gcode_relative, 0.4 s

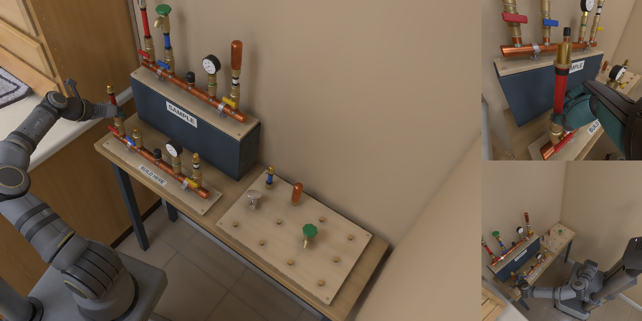R 554 281 161, 62 17 -76, 26 -96 0, 7, tips 14 28 103, 18 47 105, 3 49 104. Base. Camera -172 -410 1105, 58 21 -78, 38 -92 4

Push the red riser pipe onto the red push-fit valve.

G91 G1 X-0.5 Y0.3 Z-7.2 A0.0 B0.0 C0.0 S0.0
M100 (index) -0.6 -0.5 -1.2
